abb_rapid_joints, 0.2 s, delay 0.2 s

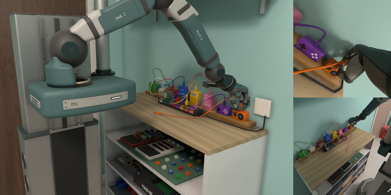R joints -76 54 90 -16 -9, 224 680 71, 16 24 -96, 12 96 26, 1, tips 17 35 106, 18 57 108, 7 45 62. Torso joints 712. Base. Camera 817 -266 376, -78 58 -24, 59 81 1
MoveAbsJ [-75.6,53.8,89.9,-16.3,-9.1], vmax, fine, tool0;
g_MoveTo 1.3;
Set_thumb [17.4,35.0,106.3];
Set_index [18.5,57.2,108.3];
Set_middle [6.5,45.5,62.4];
Set_torso [712.2];
Set_base [0.0,0.0,0.0];

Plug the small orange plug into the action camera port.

MoveAbsJ [-75.6,53.9,87.5,-9.9,-8.9], vmax, fine, tool0;
g_MoveTo 0.1;
Set_thumb [20.3,54.9,94.1];
Set_index [22.8,38.2,95.2];
Set_base [-0.1,0.0,0.0];
